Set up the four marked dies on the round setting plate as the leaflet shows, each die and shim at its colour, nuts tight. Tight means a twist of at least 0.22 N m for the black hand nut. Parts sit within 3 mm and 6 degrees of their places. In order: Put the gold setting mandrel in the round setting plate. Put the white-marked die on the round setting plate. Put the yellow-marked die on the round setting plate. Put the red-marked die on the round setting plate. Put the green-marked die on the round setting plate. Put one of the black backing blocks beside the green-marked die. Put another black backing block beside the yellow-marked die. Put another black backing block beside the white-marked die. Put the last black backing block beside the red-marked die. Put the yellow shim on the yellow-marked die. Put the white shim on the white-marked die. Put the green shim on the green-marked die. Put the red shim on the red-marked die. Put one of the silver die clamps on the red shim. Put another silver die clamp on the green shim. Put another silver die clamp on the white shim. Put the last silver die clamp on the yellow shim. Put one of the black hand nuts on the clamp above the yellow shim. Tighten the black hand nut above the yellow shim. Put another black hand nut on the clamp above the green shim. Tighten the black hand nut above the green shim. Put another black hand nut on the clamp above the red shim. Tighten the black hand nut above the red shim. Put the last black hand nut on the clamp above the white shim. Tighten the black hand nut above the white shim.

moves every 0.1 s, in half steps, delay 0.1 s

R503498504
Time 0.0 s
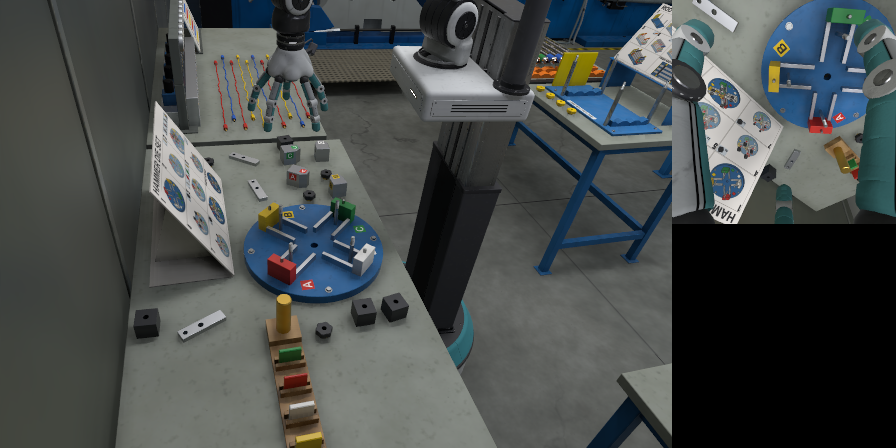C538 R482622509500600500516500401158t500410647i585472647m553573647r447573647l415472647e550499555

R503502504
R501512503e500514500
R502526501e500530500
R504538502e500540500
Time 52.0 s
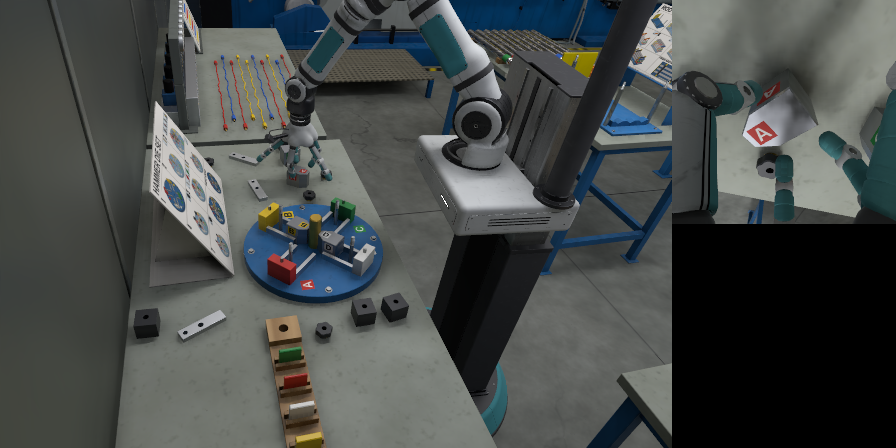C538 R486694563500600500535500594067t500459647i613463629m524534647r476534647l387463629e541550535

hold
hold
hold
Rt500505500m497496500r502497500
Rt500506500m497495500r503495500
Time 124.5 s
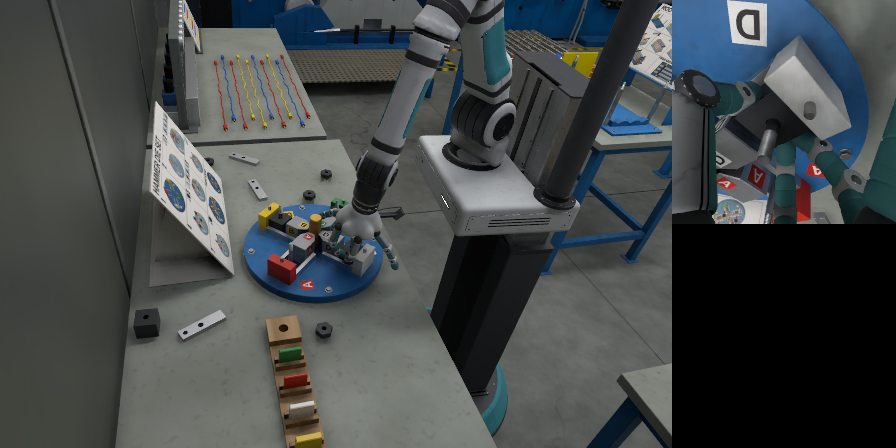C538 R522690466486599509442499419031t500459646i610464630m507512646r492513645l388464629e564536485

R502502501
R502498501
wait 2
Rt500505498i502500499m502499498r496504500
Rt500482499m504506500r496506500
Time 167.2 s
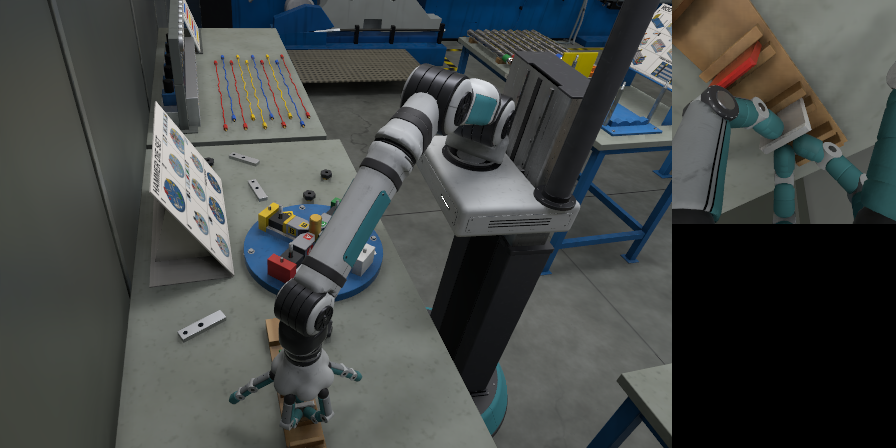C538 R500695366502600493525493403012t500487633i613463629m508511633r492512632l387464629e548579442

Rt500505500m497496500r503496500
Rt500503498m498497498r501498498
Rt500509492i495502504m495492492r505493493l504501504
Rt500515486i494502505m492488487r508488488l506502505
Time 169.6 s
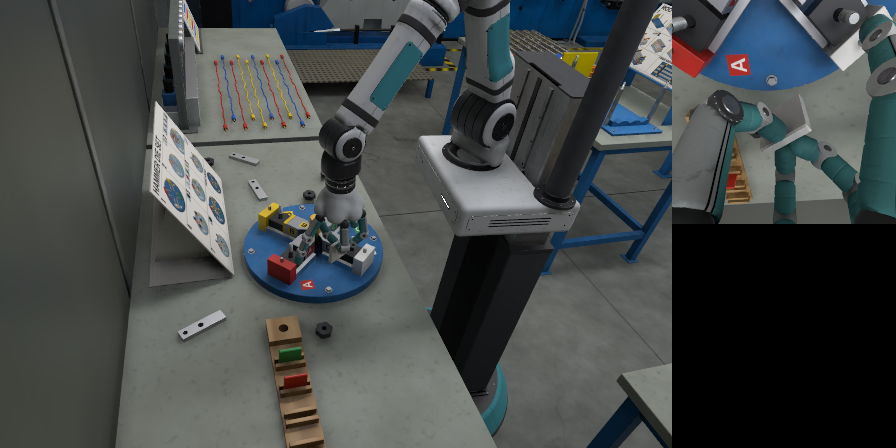C538 R515668453505600495577493437007t500489633i589471645m506510633r494510632l411471645e571531494

R520496602503478499500
R518518592502480501500
R513534568502486501500
R506540535
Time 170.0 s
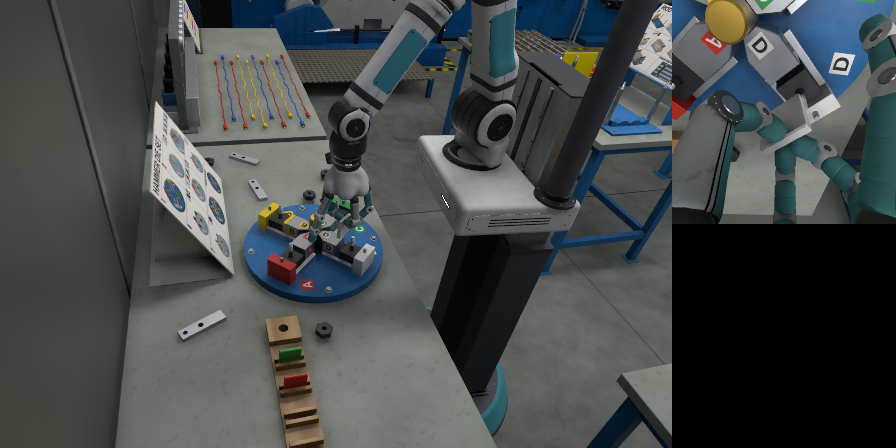C538 R519671472505600496585493448007t500489633i589471645m506510633r494510632l411471645e574530500

R501532512501498498500
R501514503t500517484m493484486
hold
hold
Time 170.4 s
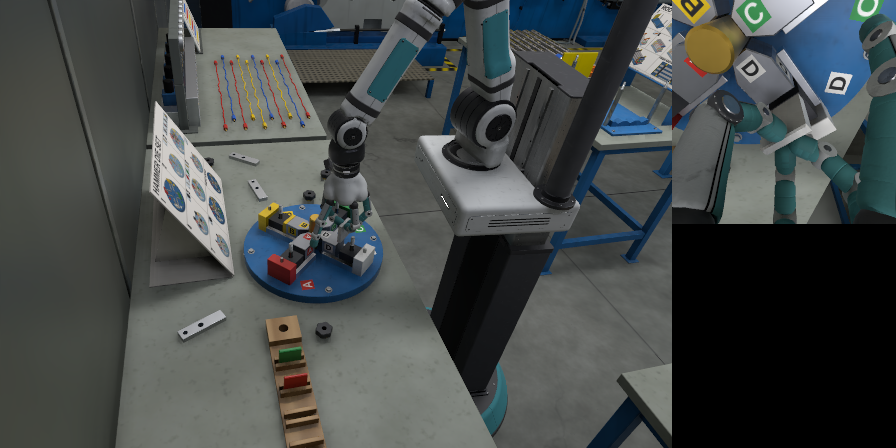C538 R519676473506600496586493449007t500489633i589471645m506510633r494510632l411471645e570531498

hold
R502500501
R500504500
R501508498
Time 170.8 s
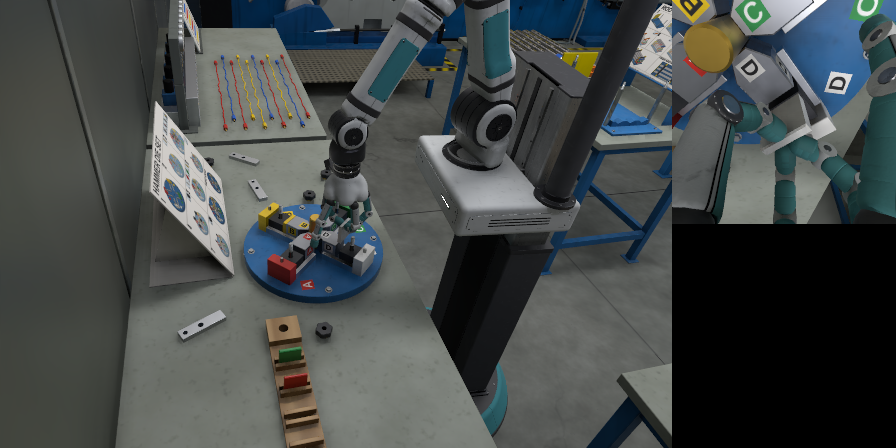C538 R519676473506600496586493449007t500489633i589471645m506510633r494510632l411471645e570531498

R501508498
R502508501r506484487
R502508501498500499500
R501508503
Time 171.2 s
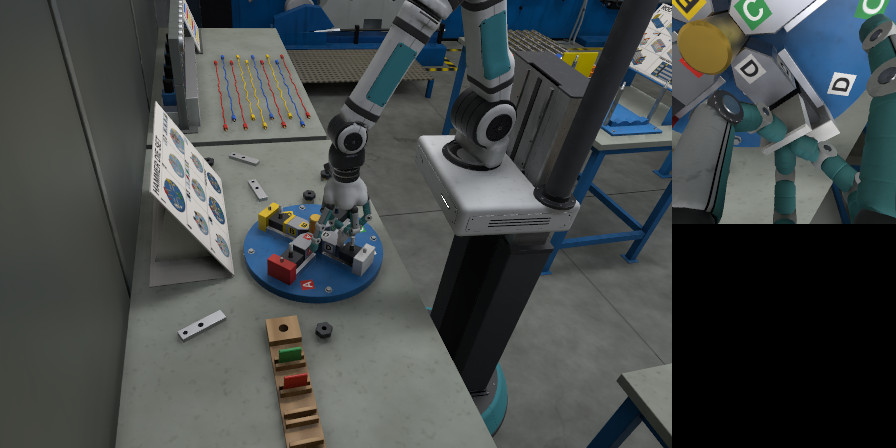C538 R519679472507600496586492449007t500489633i589471645m506510633r494510632l411471645e567532497

R498506504
R497506505
R500508504497500501500
R503508504496500503500
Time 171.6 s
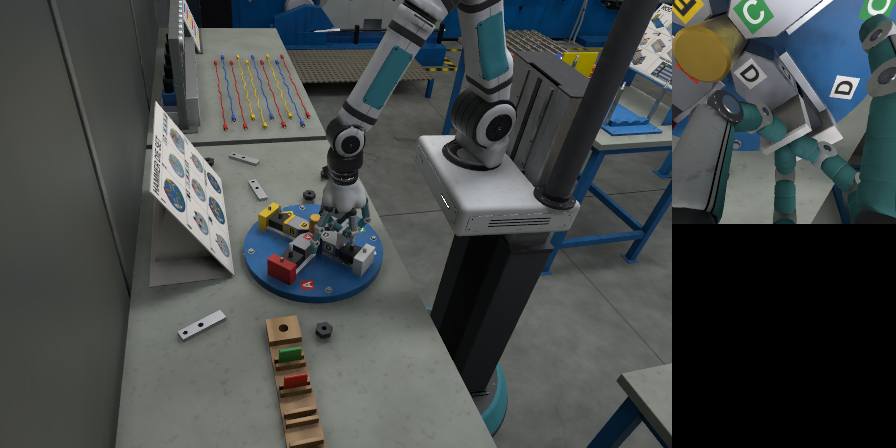C538 R518681472507600495586492449007t500489633i589471645m506510633r494510632l411471645e565533496

R503508504495500504500
R503508504496500507500m494483486r505484487
R504508505500500509500
R505508503500500509500
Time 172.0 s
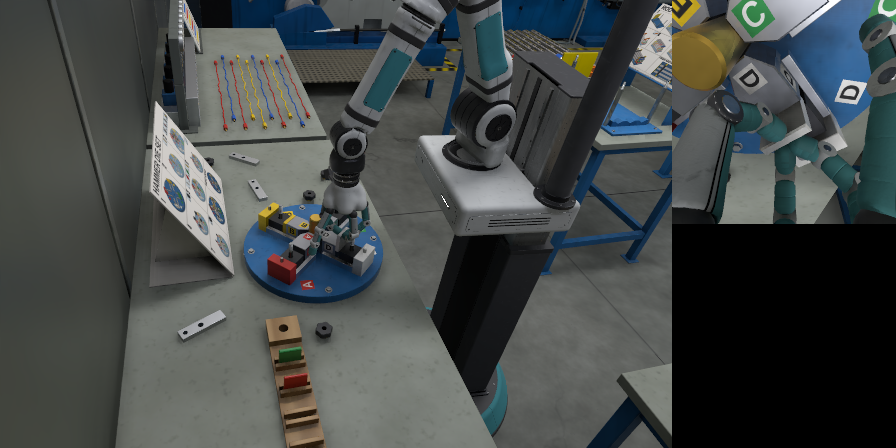C538 R518683473502600493586495449007t500489633i589471645m506510633r494510632l411471645e565533496

R504510502500500509500
R503510504501502507500
R501508503501502507500
R501508503502500508500
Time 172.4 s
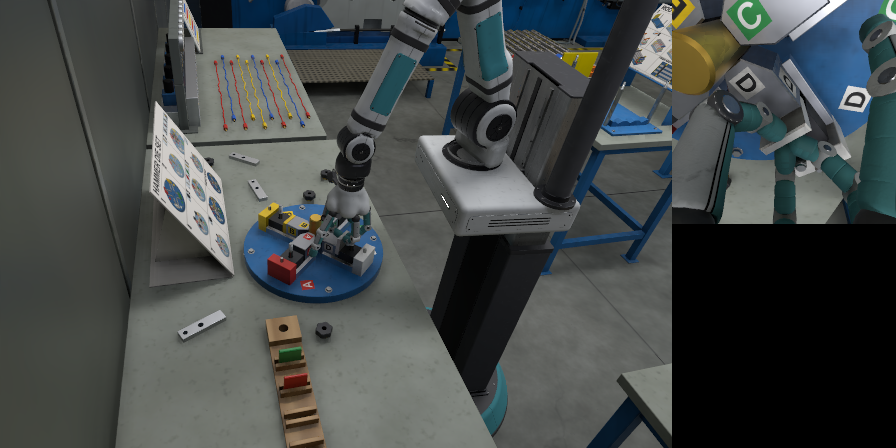C538 R519686472497600493586500449007t500489633i589471645m506510633r494510632l411471645e565533496

R503506504503500506500
R503502506
R502500505503500499500
R501502503508500498500
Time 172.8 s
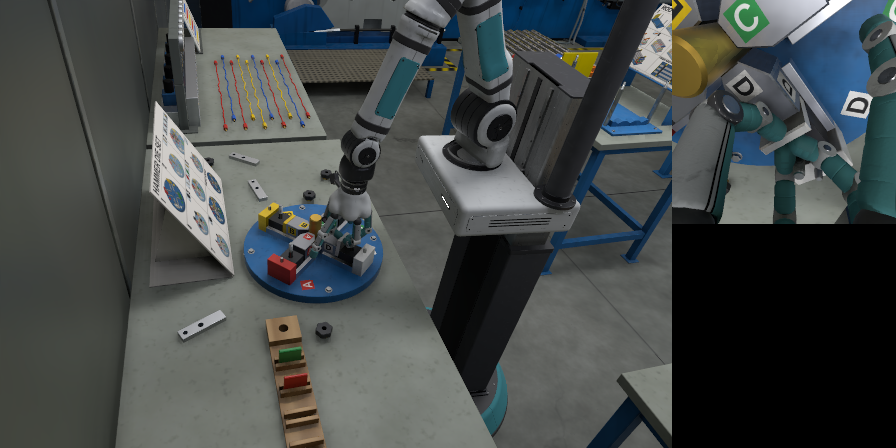C538 R519687473494600495586502449007t500489633i589471645m506510633r494510632l411471645e564533495

R498502499512500499500
R497502496512500499500
R498502499509500500500
Rt500518483m495483486r504484488
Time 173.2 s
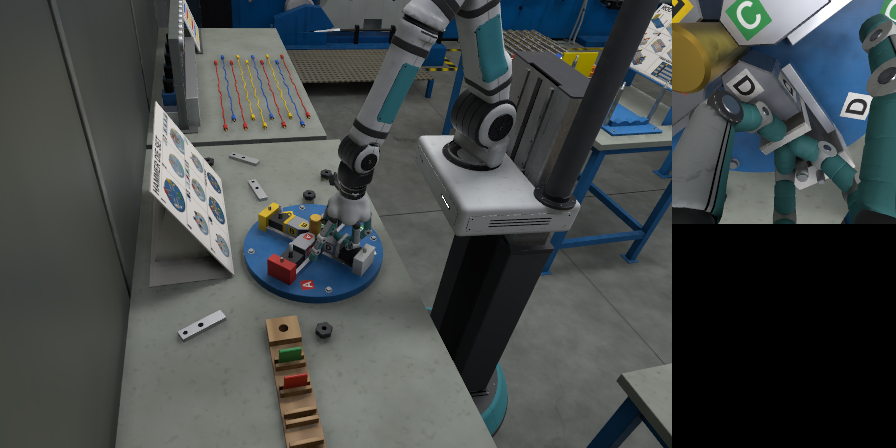C538 R519688472495600503586506449007t500489633i589471645m506510633r494510632l411471645e563534492

hold
hold
R501498503
hold
hold
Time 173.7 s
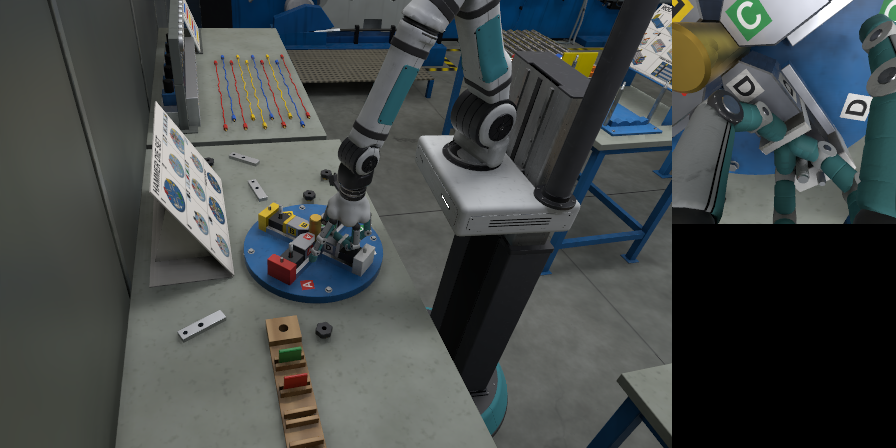C538 R519688472495600503586506449007t500489633i589471645m506510633r494510632l411471645e563534492

hold
R501498503500500500500t500512490m496490492r503491493
R499498502t500502499m499498499r500498499
Rt500499500m500501500r500501500
Rm501501500
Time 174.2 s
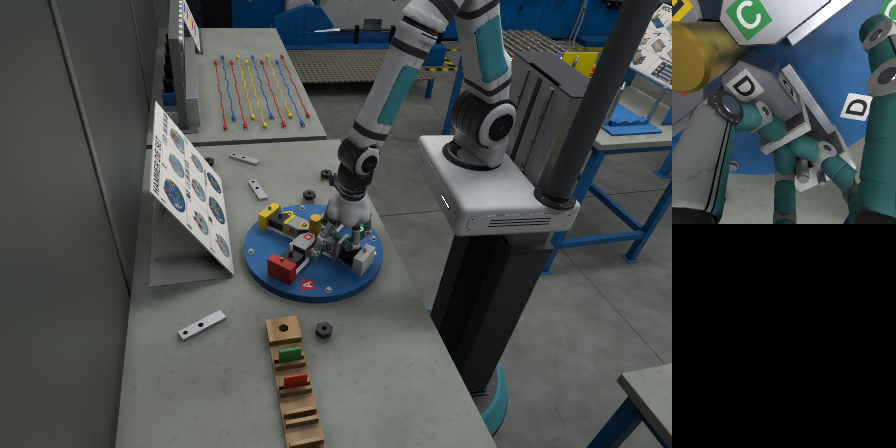C538 R518688472495600503586506449009t500488634i589471645m506511634r493511633l411471645e562534492

Rt500499499r500501499
Rt500497500i507498497m501502500r499502500l493498496
Rt500494500i515495491m503504500r496504500l487496492
Ri516495491m503504499l487496492
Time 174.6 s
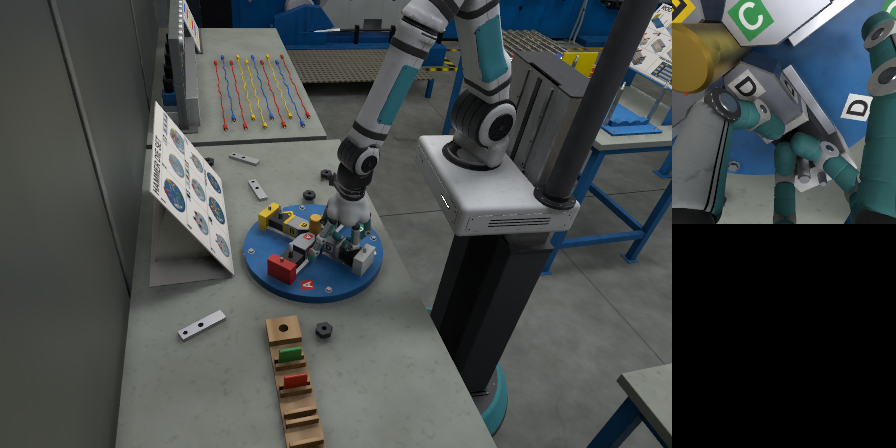C538 R518688472495600504586506449014t500485633i595469642m508512633r492513633l405469642e563534492

R501498503t500497499i514495490l487496491
Ri510497492r499501500l489496492
Ri504499496m501500500l491497493
Ri502499498l495498495
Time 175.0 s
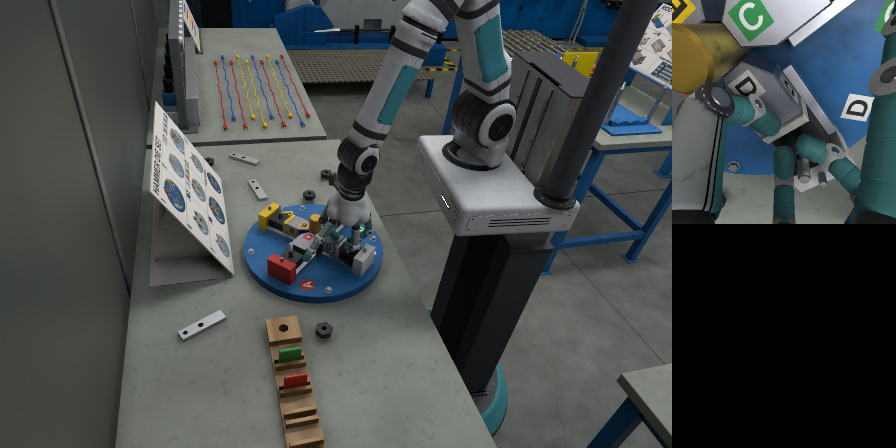C538 R518688472495600504586506449020t500482632i607465634m510515632r489515633l390464632e563534492

Ri502499498
Rl498499498
Rl498499498
R502490501t500498500m501501500r499501500
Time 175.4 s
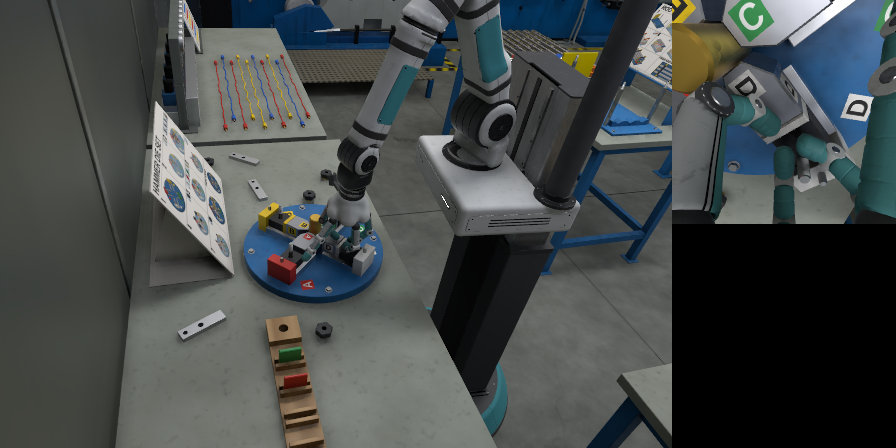C538 R518688472495600504586506449020t500482632i606465635m511515632r489515632l389464631e563534492

R502470501l498500498
R499446493499504502500
R491426475497508501500l499500499
R482430449496516498500
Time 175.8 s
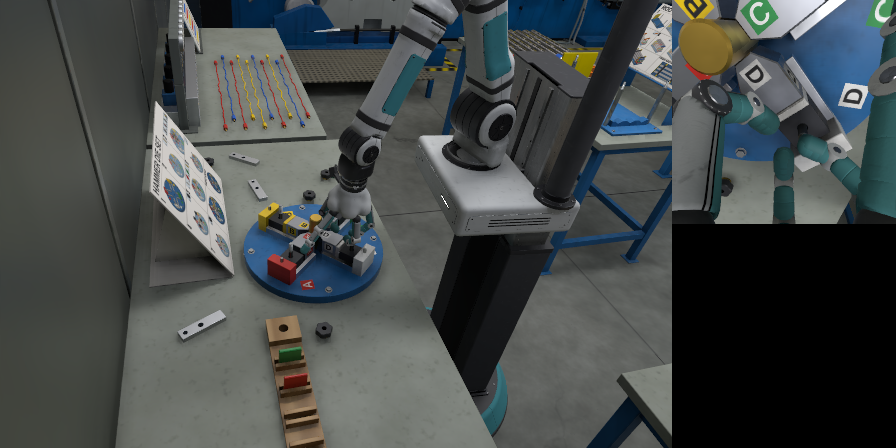C538 R517677469494600503584506446023t500480632i606465635m512516632r488516633l387464629e572531496

R473458424496524498500
R466488407495528497500
R463510400495528497500
R463520400495530497500
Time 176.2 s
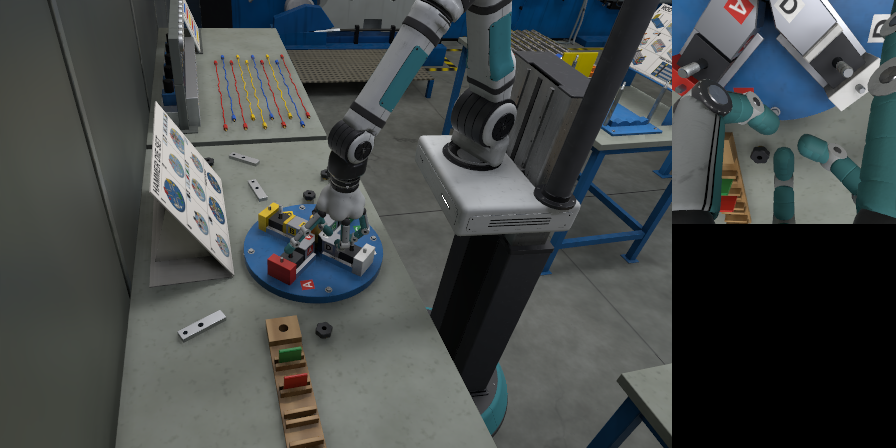C538 R511673450497600501572503431023t500480632i606465635m512516632r488516633l387464629e567533489

R465522401493530496500
R465522401493530496500
R465522401495530497500
R466522400494530499500
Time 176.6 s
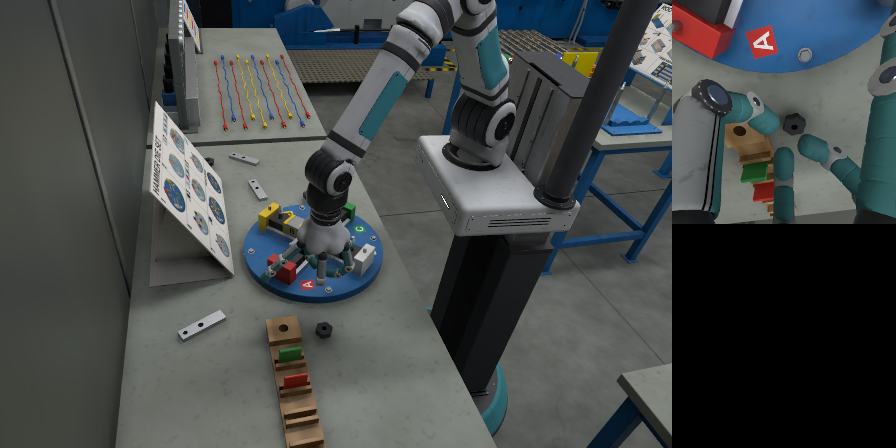C538 R503678428500600498555499416023t500480632i606465635m512516632r488516633l387464629e557542476

R465522401494530499500
R466520404495530497500
R466520407495528497500
R472518417495524497500
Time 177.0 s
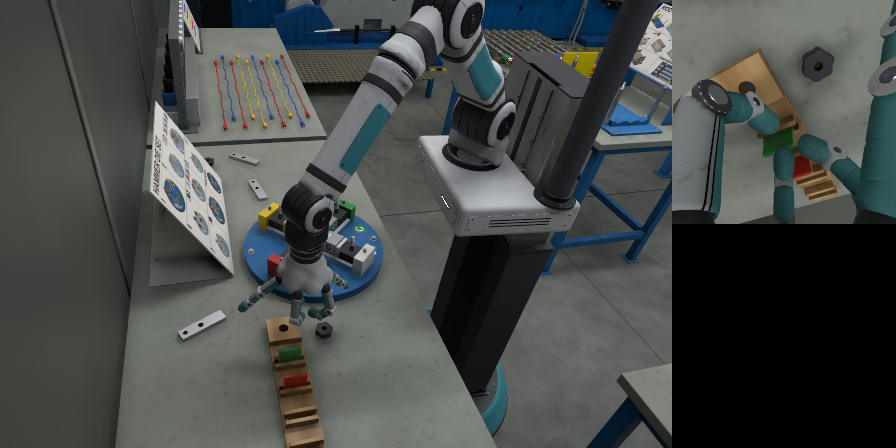C538 R496683406501600496534496406023t500480632i606465635m512516632r488516633l387464629e550554463

R479512438495518497500
R486506463496512500500
R494500485497506501500
R501498498
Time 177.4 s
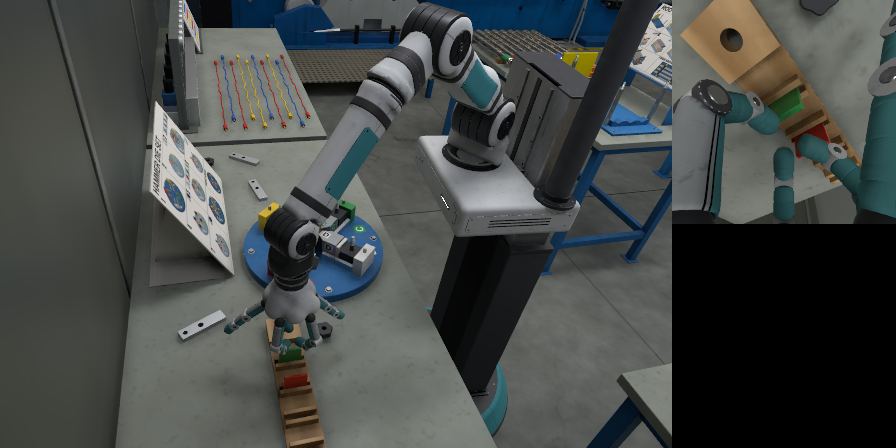C538 R493686396502600494525493403023t500480632i606465635m512516632r488516633l387464629e547560458

hold
hold
R502512501
R500526500
R500532500
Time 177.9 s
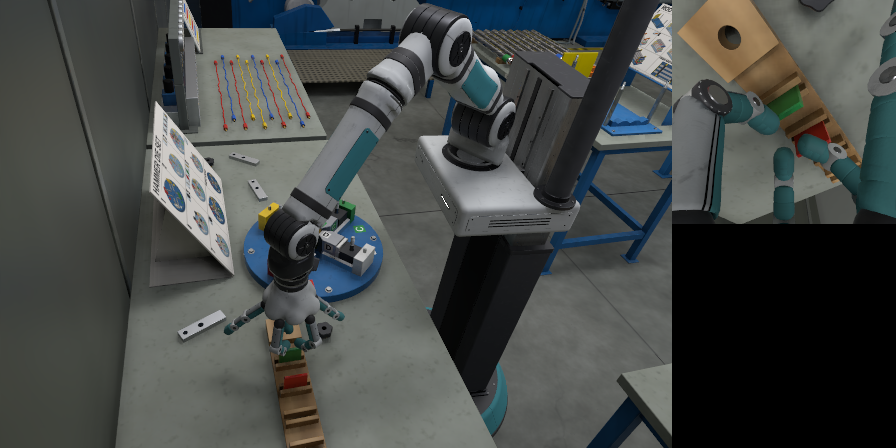C538 R493687396502600493525493403023t500480632i606465635m512516632r488516633l387464629e546561457

R502530501
R504524502
R503518504
R501508503
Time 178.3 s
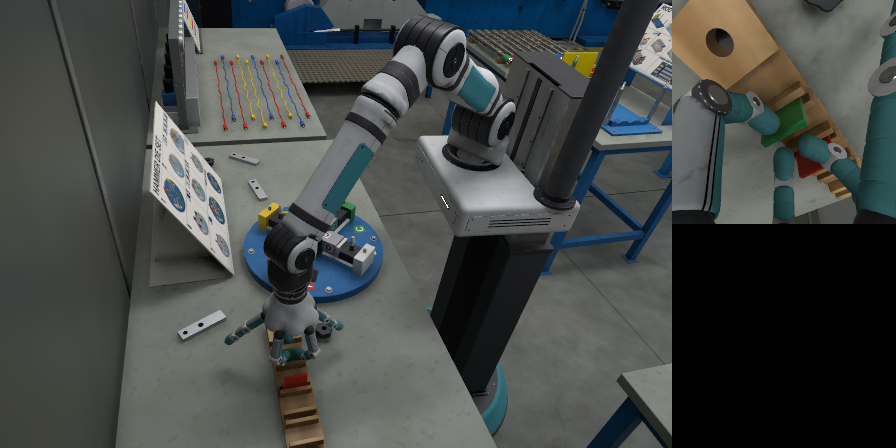C538 R493694395502600493525493403023t500480632i606465635m512516632r488516633l387464629e545565456

hold
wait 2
Rt500503500i506498494m498498500r502497500
R502498501t500505500m497496500r503496500
Rr503496500
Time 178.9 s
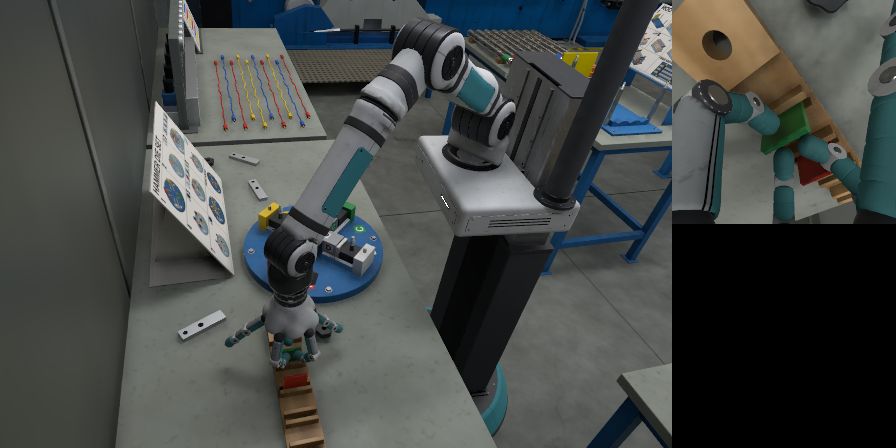C538 R493695395502600493525493403021t500482632i607465634m511515632r489515633l387464629e544565456

Rt500505500m497496500r503496500
Rt500505500m497496500r503496500
Rt500505500m497496500r503496500
Rt500505500m497496500r503496500
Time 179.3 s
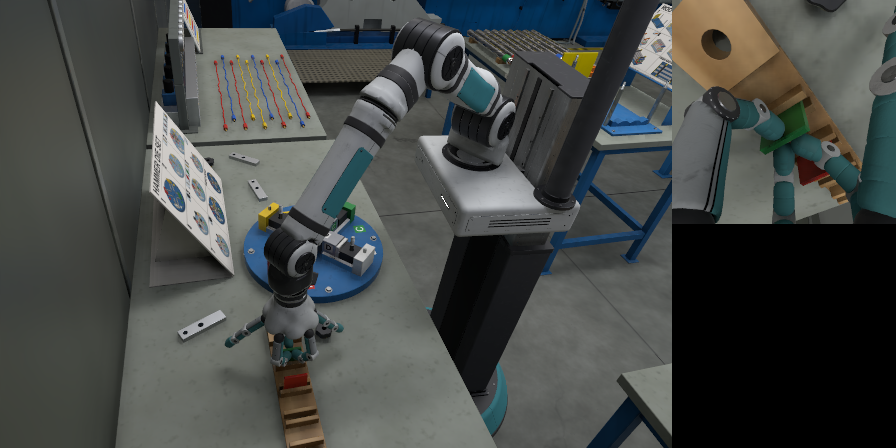C538 R493695395502600493525493403009t500488632i608465634m508510633r493510633l387464629e544565456

Rt500500499m499499499r501499499
Rt500506494i503499497m496495494r504494494l503501502
Rt500512489i501500500m492490489r508490489l506502505
R501498503t500516485i497501502m490487486r510487485l506502505
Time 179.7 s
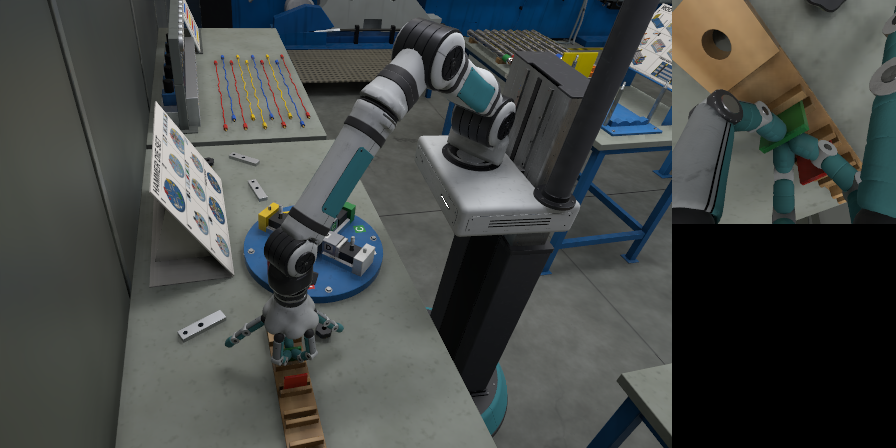C538 R493695395502600493525493403006t500489632i608465634m507509632r493509633l389464631e544565455

Rt500516486i495502504m491487487r510487486l506502505
R503484504i494502505l506502505
R503462504500502500500i494502504r509486486l506502504
R505450521500522500500i494502504l506502504
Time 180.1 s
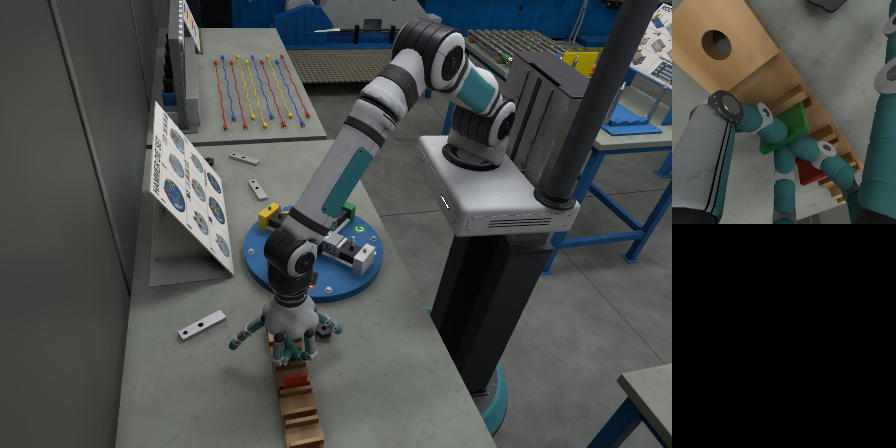C538 R493693395502600493525493403005t500490632i603467638m506509632r494509633l396467637e545563457

R511452551504554497500l507502504
R515460577505580496500i495501503l507502504
R518468589506592494500i495501503l507502504
R520472593506598494500
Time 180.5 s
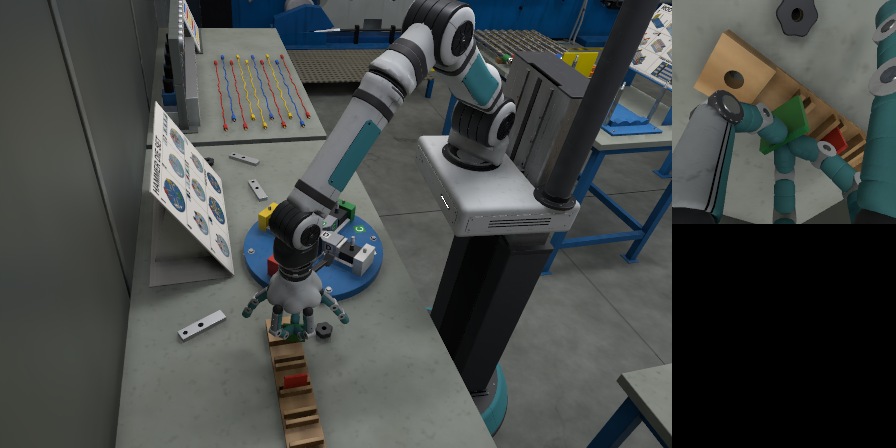C538 R495684407501600495480495402005t500490632i597469642m506509632r494509633l404469641e549552466

R520472593506600494500l505501503
R520472593505600496500
R519472595506598497500
R519472595506598497500
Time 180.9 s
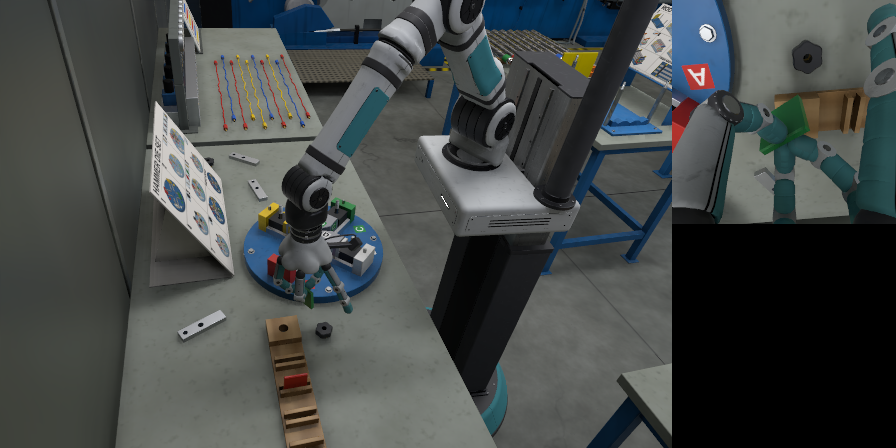C538 R498678427502600497418499442005t500490632i594469643m506509632r494509633l410470645e555543477

R520472593506600497500
R520472593506600497500
R520470593505600498500i499501500m492486487r509485485l501501500
R520472593507598499500
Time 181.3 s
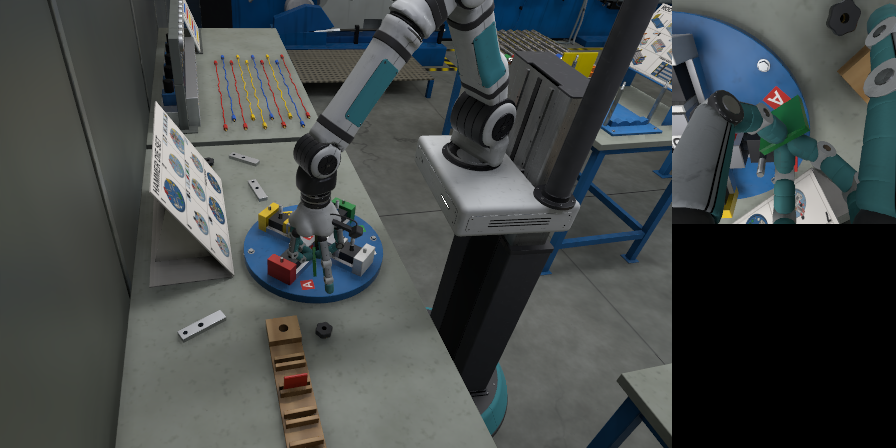C538 R502673448502600499401502514005t500490632i594469643m506509632r494509633l410470645e561536488

R520472593507598499500
R517472594507600499500i497501501m493486488
R517472594507600499500
R520472593508600502500
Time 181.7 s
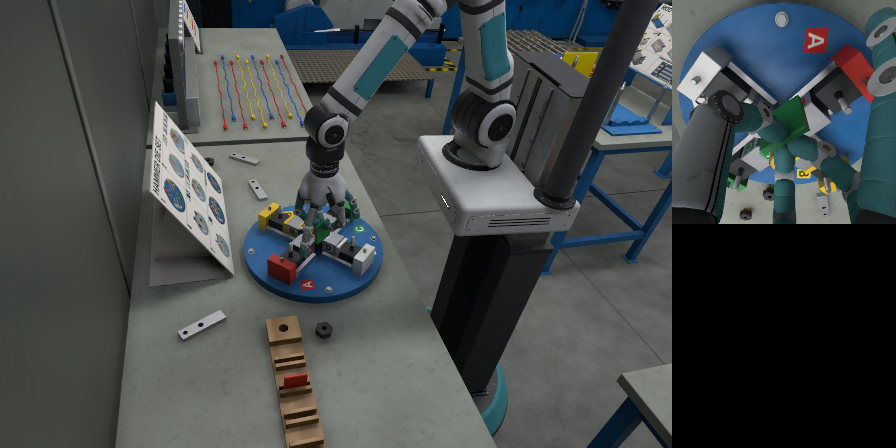C538 R506667468503600501437501578005t500490632i591470644m506509632r494509633l411471645e570531498

R520472593508600502500
R520476593508598502500
R517482594507598504500
R516508584507588504500
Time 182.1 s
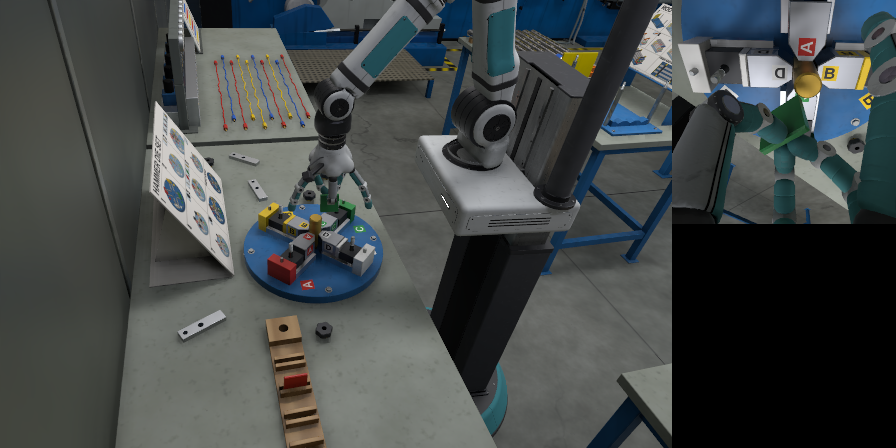C538 R510662488503600504507496600005t500490632i590471644m506509632r494509633l411471645e579528505

R514548567508570502500
R508568543506546501500
R504560518504520502500
R500538504
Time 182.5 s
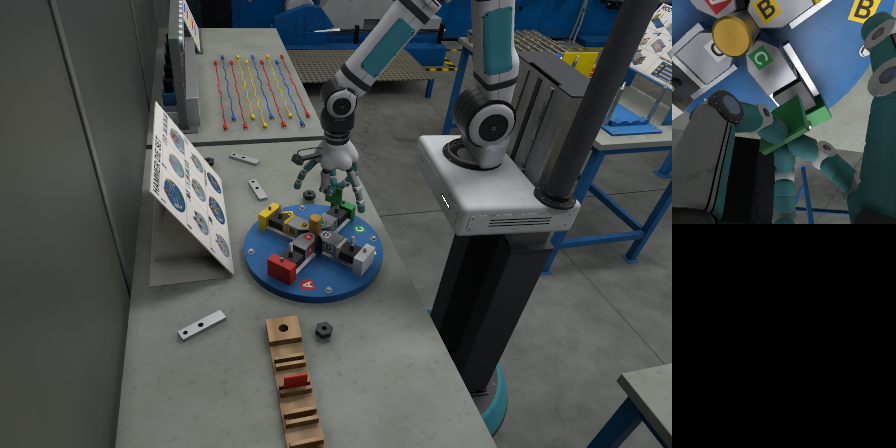C538 R512672500504600506551493586005t500490632i590471644m506509632r494509633l411471645e571530505

hold
hold
hold
hold
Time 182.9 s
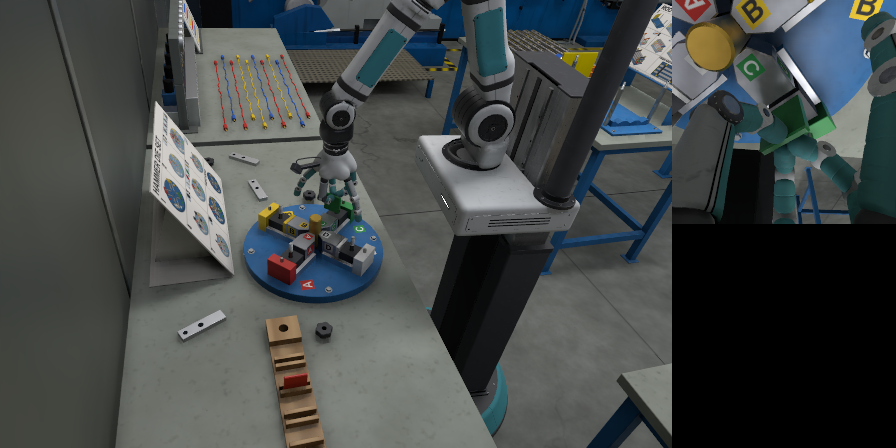C538 R512675500503600506551493586005t500490632i590471644m506509632r494509633l411471645e569531505

R504502502
R504506502
R503508504
R503510504i499500501m494486488r508484484
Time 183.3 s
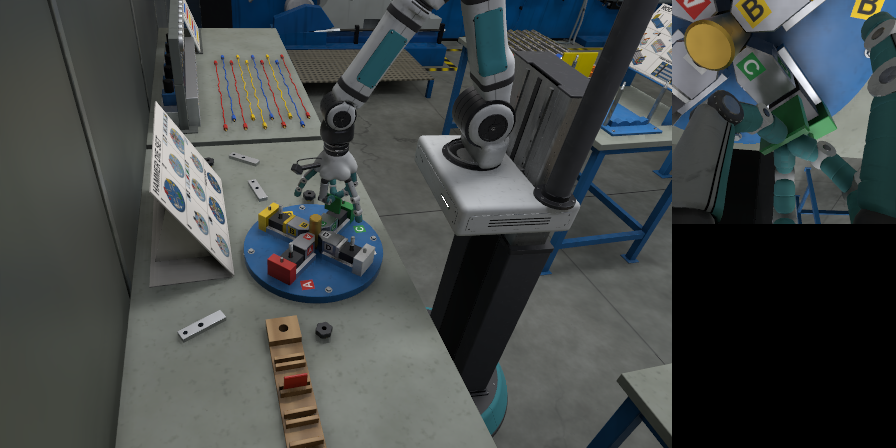C538 R512676500503600506551493586005t500490632i590471644m506509632r494509633l411471645e568531505

R503510504
R504510502
R502508501
R500508500
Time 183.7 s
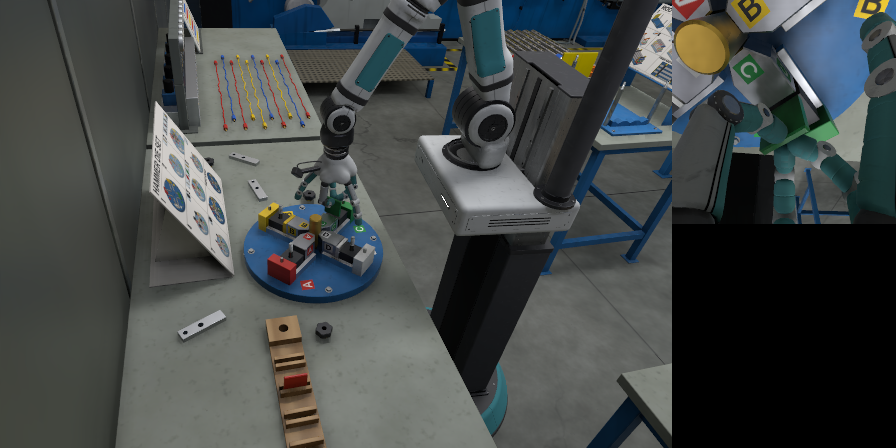C538 R512679500503600506551493586005t500490632i589471645m506509632r494509633l411471645e566532504

R498506499
R500506500498500499500
R500508500497500496500
R501510503496500495500
